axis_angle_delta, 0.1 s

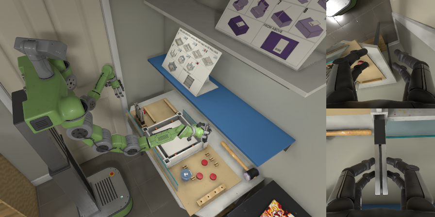R 798 -334 204, 87 0 -50, 0 100 0, 20, tips 18 -18 146, 18 19 146, -18 19 146, -18 -17 146. L 462 400 148, 24 -11 -96, 42 91 0, 60, tips 18 38 147, 18 -38 147, -18 -38 146, -18 38 147. Base. Camera 113 -908 1240, 36 61 -70, 86 -51 0

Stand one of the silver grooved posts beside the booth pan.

right position: 0.1 0.0 -0.9; rotation: 0.62 -0.29 -0.73 0.7; gripper: 0.5; thumb: 0.0 1.6 -0.7; index: 0.0 -2.5 -1.1; middle: 0.0 -2.5 -1.1; ring: 0.0 2.5 -1.2
left position: 0.0 0.0 0.0; gripper: 6.0; thumb: 0.0 0.0 0.0; index: 0.0 0.0 0.0; middle: 0.0 0.0 0.0; ring: 0.0 0.0 0.0
base: 0.0 0.0 0.0
